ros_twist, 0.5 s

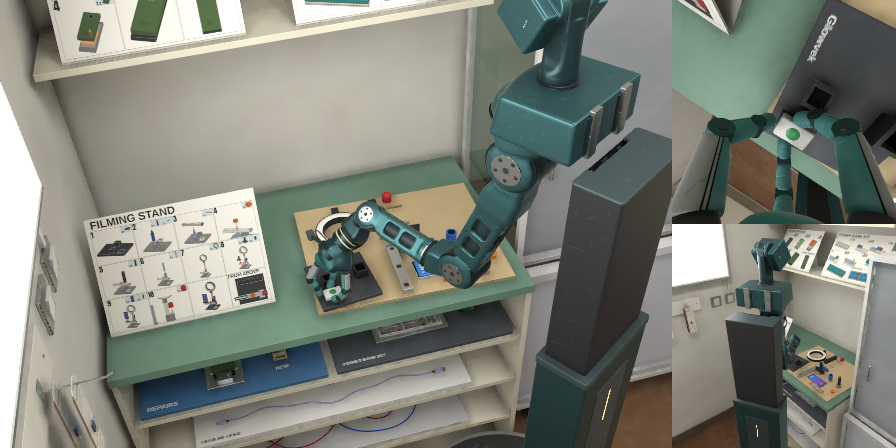R 516 121 51, 13 20 -97, -49 -84 -24, 29, tips 0 -20 151, 19 11 151, -23 13 152. Base. Camera -513 991 1375, 58 -51 -64, -71 -70 -7

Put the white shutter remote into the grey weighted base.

twist: {linear: {x: 0.001, y: -0.002, z: -0.002}, angular: {x: 0.06, y: 0.02, z: 0.01}}
gripper: {position: 0.014}
thumb: {thumb_x: 0.000, thumb_y: 0.000, thumb_z: 0.000}
index: {index_x: 0.000, index_y: 0.000, index_z: 0.000}
middle: {middle_x: 0.000, middle_y: 0.000, middle_z: 0.000}
cmd_vel: {linear: {x: 0.000, y: 0.000}, angular: {z: 0.000}}
